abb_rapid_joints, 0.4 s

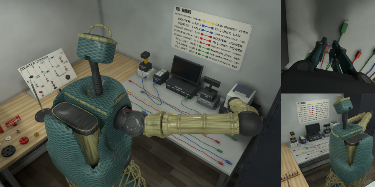R joints 133 67 19 102 -82 -59 120, 644 -583 45, 0 -4 -100, -99 11 0, 19. Torso joints 678. Base. Camera -584 -715 1314, 62 44 -65, 56 -83 -3
MoveAbsJ [132.7,66.9,19.3,102.2,-81.6,-58.7,119.8], vmax, fine, tool0;
g_MoveTo 19.0;
Set_torso [678.2];
Set_base [0.0,0.0,0.0];

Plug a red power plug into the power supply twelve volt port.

MoveAbsJ [129.1,65.7,20.3,102.1,-82.6,-56.1,121.5], vmax, fine, tool0;
g_MoveTo 18.5;
Set_torso [679.9];
